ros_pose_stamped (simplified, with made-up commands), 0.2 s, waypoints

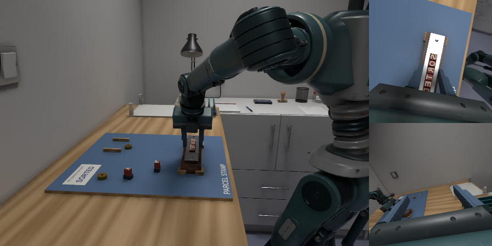R 400 -2 317, 49 87 -7, 87 -49 -4, 110. L 226 406 61, 31 -21 -93, -56 -83 0, 37. Base. Camera -451 830 363, 83 -48 -29, -50 -87 1
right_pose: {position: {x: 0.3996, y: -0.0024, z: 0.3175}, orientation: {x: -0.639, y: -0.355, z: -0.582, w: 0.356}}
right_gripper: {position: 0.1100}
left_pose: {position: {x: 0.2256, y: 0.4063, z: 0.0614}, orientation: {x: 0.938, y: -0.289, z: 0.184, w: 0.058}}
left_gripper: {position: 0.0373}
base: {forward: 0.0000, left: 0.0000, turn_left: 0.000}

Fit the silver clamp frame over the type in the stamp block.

right_pose: {position: {x: 0.3996, y: -0.0025, z: 0.3177}, orientation: {x: -0.639, y: -0.355, z: -0.582, w: 0.356}}
left_pose: {position: {x: 0.2254, y: 0.4063, z: 0.0568}, orientation: {x: 0.938, y: -0.289, z: 0.184, w: 0.058}}
left_gripper: {position: 0.0284}
base: {forward: 0.0000, left: -0.0001, turn_left: 0.000}
